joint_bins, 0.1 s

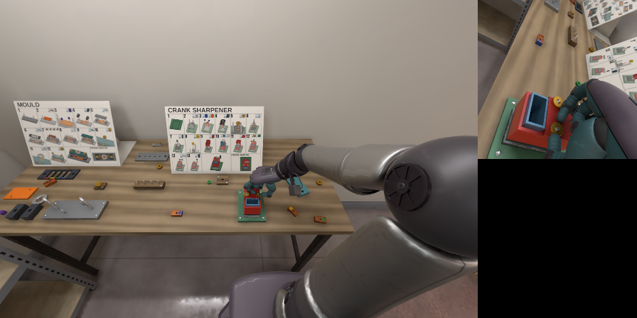R joints 36 10 30 121 45 57 -109, 388 86 871, -3 8 -100, 24 97 7, 9, tips 17 29 107, 18 63 108, 6 44 63, -10 42 57, -22 41 51. Torso joints 528. Base. Head 0 45. Camera 22 154 1417, 71 0 -70, 0 -100 0

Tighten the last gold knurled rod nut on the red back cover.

122 140 132 114 109 146 110 35 128 128 128 128 128 128 128 127 129 128 128 129 128 128 128 128 128 128 128 128 128
